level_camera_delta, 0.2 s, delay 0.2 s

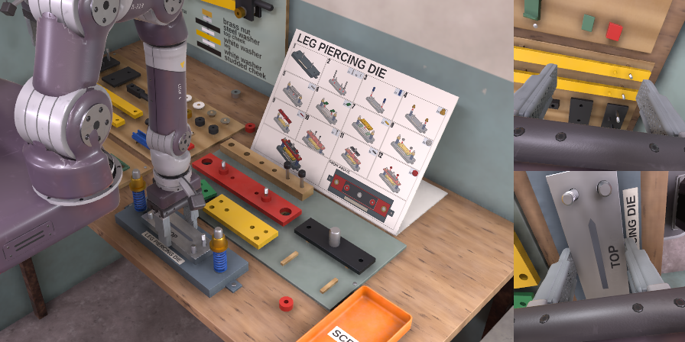R -159 901 979, 0 100 -1, -71 -1 -71, 56. L -518 772 1508, 0 100 0, -71 0 71, 94. Base. Camera 934, 0 61 79, 100 0 0

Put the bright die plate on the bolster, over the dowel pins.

R500501500500500500490 L499500500500500500500 B500500500
